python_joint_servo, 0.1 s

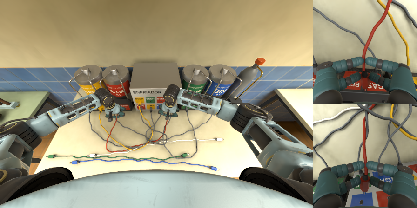R joints 55 27 -80 92 57 -85 -13, 449 -75 111, 4 -1 -100, 22 98 0, 2, tips 19 -8 109, 19 10 109, -19 15 109, -19 -15 108. L joints 43 52 -68 97 59 -76 -41, 453 264 85, 4 1 -100, -12 99 1, 2, tips 19 8 109, 19 -10 109, -19 -15 108, -19 15 108. Torso joints 868. Base. Head 0 56. Camera 125 1 716, 56 0 -83, 0 -100 0
right.servo_j([0.962, 0.463, -1.390, 1.604, 0.989, -1.478, -0.234])
right.gripper.move(0.002)
right.move_thumb(0.019, -0.008, 0.109)
right.move_index(0.019, 0.010, 0.109)
right.move_middle(-0.019, 0.015, 0.109)
right.move_ring(-0.019, -0.015, 0.108)
left.servo_j([0.757, 0.916, -1.181, 1.686, 1.029, -1.328, -0.711])
left.gripper.move(0.002)
left.move_thumb(0.019, 0.008, 0.109)
left.move_index(0.019, -0.010, 0.109)
left.move_middle(-0.019, -0.015, 0.108)
left.move_ring(-0.019, 0.015, 0.108)
torso.move(0.868)
base.move(0.000, 0.000, 0.000)
head.move(0.000, 0.977)

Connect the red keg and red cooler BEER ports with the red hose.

right.servo_j([0.995, 0.366, -1.416, 1.519, 0.995, -1.465, -0.392])
right.gripper.move(0.000)
right.move_thumb(0.019, -0.002, 0.105)
right.move_index(0.019, 0.000, 0.102)
right.move_middle(-0.019, 0.006, 0.103)
right.move_ring(-0.019, -0.008, 0.103)
left.servo_j([0.728, 0.786, -1.232, 1.548, 0.957, -1.251, -0.780])
left.gripper.move(0.000)
left.move_thumb(0.019, 0.002, 0.105)
left.move_index(0.019, 0.001, 0.102)
left.move_middle(-0.019, -0.006, 0.103)
left.move_ring(-0.019, 0.006, 0.103)
